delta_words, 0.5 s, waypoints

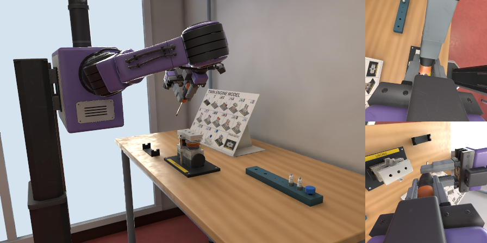R 16 109 1157, -31 71 63, -30 -71 64, 29. L 4 136 1184, 29 73 -62, -91 0 -42, 29. Base. Camera 416, -1 19 98, 100 4 0

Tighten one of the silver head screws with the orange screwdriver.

R down 1 tipaway 0 close 28 L left 1 up 1 tipaway 0 open 65 B500500500
